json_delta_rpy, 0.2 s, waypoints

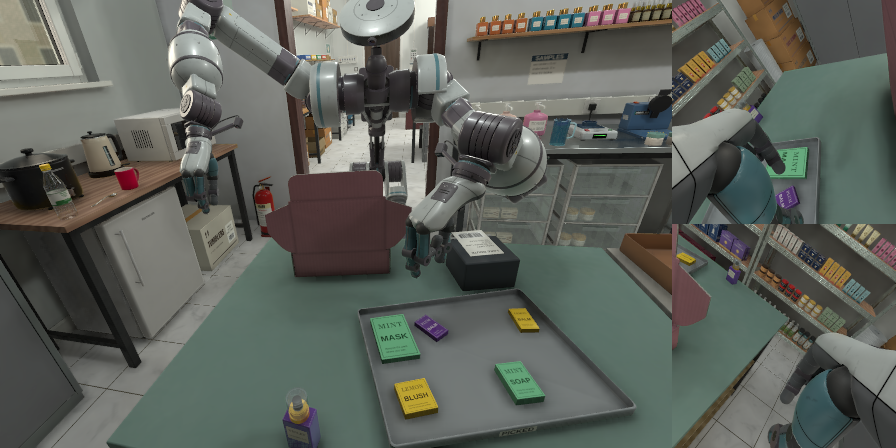R 657 -450 170, 0 0 -100, 100 0 0, 16, tips 21 33 153, 23 83 155, 9 54 93. L 866 90 121, -1 -1 -100, -67 74 0, 30, tips 21 -23 153, 22 -93 155, 9 -54 93. Base. Camera 1409 -10 479, -89 -12 -45, -10 99 -7

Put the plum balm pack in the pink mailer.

{"right": {"position": {"x": 0.0, "y": 0.0, "z": -0.2}, "rotation": {"roll": 0.1, "pitch": 0.0, "yaw": 0.0}, "thumb": {"thumb_x": 0.1, "thumb_y": -0.1, "thumb_z": 0.0}, "index": {"index_x": -0.4, "index_y": 0.4, "index_z": 0.0}, "middle": {"middle_x": -0.2, "middle_y": 0.4, "middle_z": -0.1}}, "left": {"position": {"x": 42.2, "y": 2.7, "z": -34.0}, "rotation": {"roll": 0.2, "pitch": -0.7, "yaw": -0.8}, "thumb": {"thumb_x": 0.1, "thumb_y": 0.7, "thumb_z": 0.1}, "index": {"index_x": -0.3, "index_y": 0.4, "index_z": 0.0}, "middle": {"middle_x": 0.0, "middle_y": -0.2, "middle_z": -0.6}}}
